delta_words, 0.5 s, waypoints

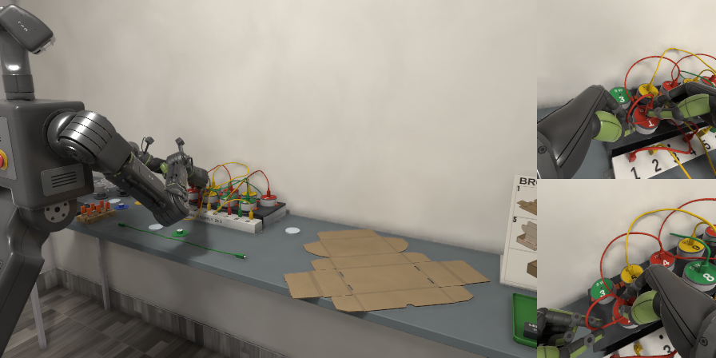R -303 430 1536, -39 63 67, 91 14 40, 1, tips 12 34 125, 16 55 126, 7 45 63, -10 43 56, -22 42 51. L -368 431 1550, 59 74 -33, -50 1 -87, 0, tips 15 -38 125, 16 -53 126, 6 -45 62, -11 -43 56, -22 -42 51. Base. Camera 1339, 0 26 97, 100 0 0

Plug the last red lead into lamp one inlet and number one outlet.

R down 5 close 1t504517495i503482493m500500500r500500500l501499501 L right 0 tipaway 0t502481493i504518493m500500500r501501500l501501501 B500501500
